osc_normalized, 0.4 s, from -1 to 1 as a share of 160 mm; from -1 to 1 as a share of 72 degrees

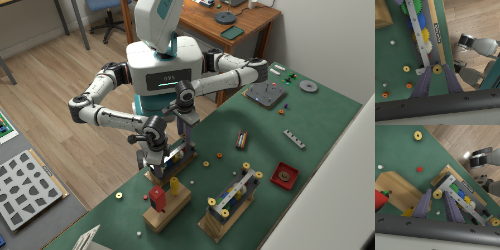R 510 -115 112, 0 0 -100, -92 39 0, 35. L 361 18 112, 0 0 -100, -88 -47 0, 35. Base. Camera 1070 -160 1029, -63 17 -76, 24 97 2

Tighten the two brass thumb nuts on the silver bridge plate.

[0.002, 0.001, 0.000, 0.000, 0.002, 0.715, 0.46, 0.004, 0.001, 0.004, -0.002, -0.002, 0.719, 0.46, 0.000, 0.000, 0.000]
